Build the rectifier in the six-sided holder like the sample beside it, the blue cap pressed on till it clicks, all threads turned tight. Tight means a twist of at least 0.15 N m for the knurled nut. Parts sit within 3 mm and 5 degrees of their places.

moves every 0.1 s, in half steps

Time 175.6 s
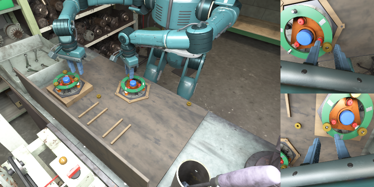C545 R425630416500600500405500531033e421574491 L485645428501600502444499583031e547573390

L500500500501388498500e497488503
L500500500499388498500
L500498500499388498500
L500500500500386500500
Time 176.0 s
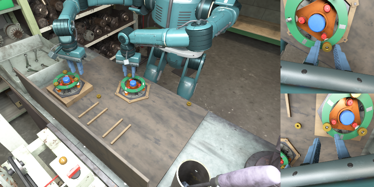C545 R425629416500600499405500531033e421574491 L485645429501600502401501516031e547571390

L500500500500386500500
L500500500499388498500
L500500500499388498500
L500500500499388498500
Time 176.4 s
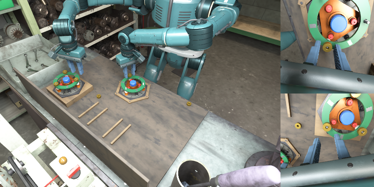C545 R425629416500600499405500531033e421574491 L485645428501600502421502439031e547570390

L500500500499388498500
L500500500499386498500
L500500500500386500500
L500498500500388500500
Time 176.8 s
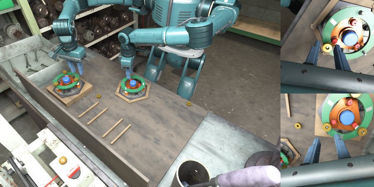C545 R425629416500600499405500531033e421574491 L485645428501600502491502400031e547569390

L500500500501388498500e499488502
L500500500501388498500
L500500500499388498500
L500500500499386498500
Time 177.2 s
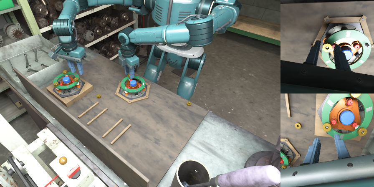C545 R425629416500600499405500531033e421574491 L485645428501600502567501425031e546567391

L500500500499386498500
L500500500499388498500
L501500502499388498500
L500500500499388498500
